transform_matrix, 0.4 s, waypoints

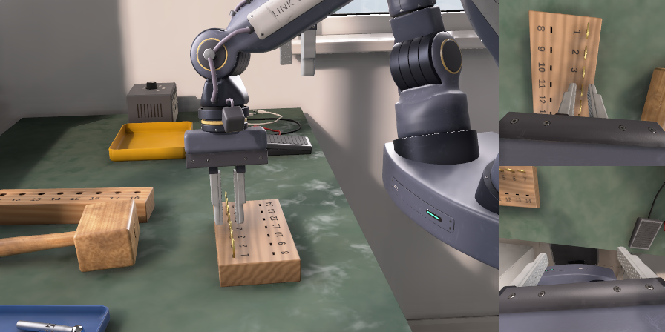R 363 -101 1024, 0 0 -100, 0 -100 0, 110. L 535 116 854, 2 15 -99, 99 -15 0, 18. Camera 696 912 1200, -22 -92 -32, -97 24 -3
right matrix: 1.000 0.000 -0.002 0.363 0.000 -1.000 0.000 -0.101 -0.002 0.000 -1.000 1.024; gripper: 0.110
left matrix: 0.152 0.988 0.021 0.535 0.977 -0.154 0.147 0.116 0.148 -0.001 -0.989 0.854; gripper: 0.018

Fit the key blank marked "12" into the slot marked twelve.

right matrix: 1.000 0.000 -0.001 0.363 0.000 -1.000 0.000 -0.101 -0.001 0.000 -1.000 1.024
left matrix: 0.152 0.988 0.022 0.535 0.977 -0.154 0.146 0.116 0.148 -0.001 -0.989 0.854; gripper: 0.001
